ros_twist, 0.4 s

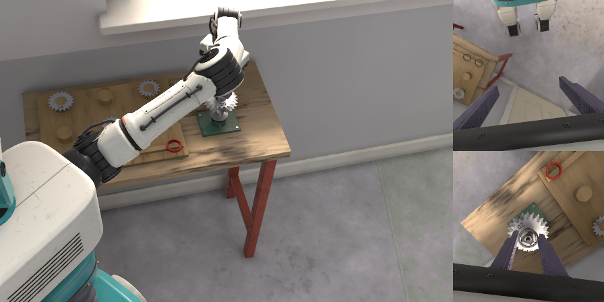R 96 -746 155, 0 0 -100, 100 10 0, 41. L 371 -37 394, 0 0 -100, 0 100 0, 128. Camera -546 210 1403, 32 -51 -80, -79 -61 7

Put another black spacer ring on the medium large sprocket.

right_twist: {linear: {x: 0.000, y: -0.001, z: -0.007}, angular: {x: 0.00, y: 0.00, z: 0.00}}
right_gripper: {position: 0.029}
left_twist: {linear: {x: 0.000, y: 0.000, z: 0.000}, angular: {x: 0.00, y: 0.00, z: 0.00}}
left_gripper: {position: 0.128}
